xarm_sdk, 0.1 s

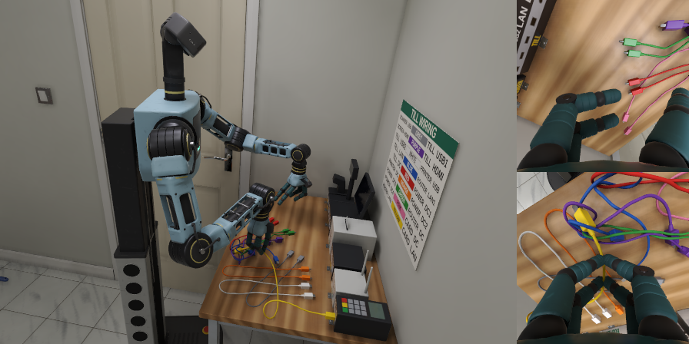R 335 -101 78, 0 0 -100, 62 78 0, 0, tips 19 -3 131, 19 7 131, -19 6 132, -19 -4 132. L 522 187 118, 0 0 -100, -93 -37 0, 63, tips 18 92 115, 19 13 111, -19 13 111, -19 92 115. Base. Camera 216 -1018 798, 10 91 -41, 99 -8 6
right.set_servo_cartesian([335.4, -101.1, 78.3, 180.0, 0.0, 141.4])
right.set_gripper_position(0)
right.move_thumb(18.6, -3.0, 130.6)
right.move_index(18.6, 7.2, 131.1)
right.move_middle(-18.6, 5.5, 131.7)
right.move_ring(-18.6, -4.1, 132.0)
left.set_servo_cartesian([522.4, 186.9, 117.9, -179.8, 0.1, -68.1])
left.set_gripper_position(477)
left.move_thumb(18.4, 92.0, 115.3)
left.move_index(18.6, 13.2, 110.8)
left.move_middle(-18.6, 13.5, 110.5)
left.move_ring(-18.6, 92.0, 115.3)
base.move(0.0, 0.0, 0.0)

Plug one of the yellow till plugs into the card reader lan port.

right.set_servo_cartesian([346.4, -101.4, 83.8, 180.0, 0.0, 141.4])
right.move_thumb(18.8, 25.7, 110.0)
right.move_index(18.6, -33.6, 96.9)
right.move_middle(-18.6, -34.5, 96.3)
right.move_ring(-18.6, 36.8, 94.8)
left.set_servo_cartesian([522.5, 186.8, 117.9, -179.8, 0.1, -68.1])
left.move_thumb(18.4, 92.5, 114.7)
left.move_index(18.6, 13.0, 110.8)
left.move_middle(-18.6, 13.6, 111.0)
left.move_ring(-18.6, 91.9, 115.5)
base.move(0.3, -0.1, 0.0)
